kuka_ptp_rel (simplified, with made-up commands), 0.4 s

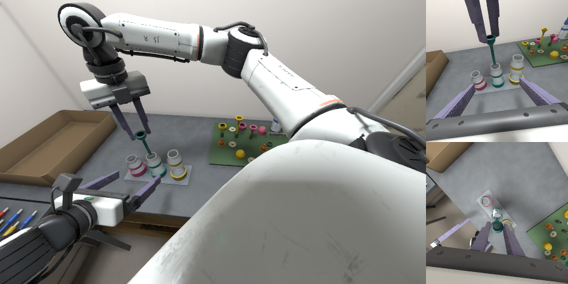R joints 101 29 -87 81 -82 99 -117, 519 -147 232, 1 0 -100, -17 -99 0, 36. L joints 79 35 -99 122 -151 42 -121, 458 -65 133, 48 -66 -57, -81 -59 0, 128. Torso joints 376. Base. Head -47 45. Camera 125 -59 527, 48 -51 -71, -73 -68 0

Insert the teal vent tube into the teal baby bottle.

R: PTP_REL {A1 -6.06, A2 2.03, A3 -2.37, A4 4.60, A5 -5.20, A6 -6.97, A7 1.72}
R: GRIP(34.0)
